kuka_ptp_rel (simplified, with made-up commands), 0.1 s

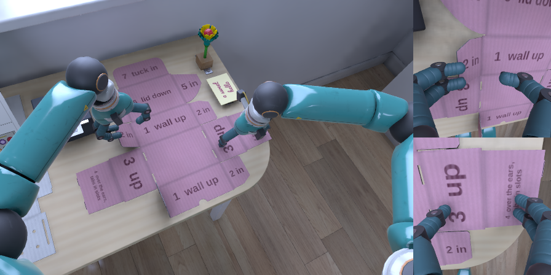R joints 97 71 -63 112 -102 85 -28, 531 -206 19, 17 -2 -99, 4 -100 2, 94, tips 0 -56 146, 12 55 147, -12 55 147. L joints 111 44 -65 67 -88 85 -41, 639 68 55, 2 -22 -97, 3 -97 22, 44, tips 0 31 129, 12 -29 131, -12 -29 130. Torso joints 320. Base. Camera 238 109 746, 39 -27 -88, -40 -91 11

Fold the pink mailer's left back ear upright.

R: GRIP(97.9)
L: PTP_REL {A1 -2.48, A2 1.48, A3 1.73, A4 1.30, A5 1.38, A6 -2.78, A7 -1.31}
L: GRIP(43.8)
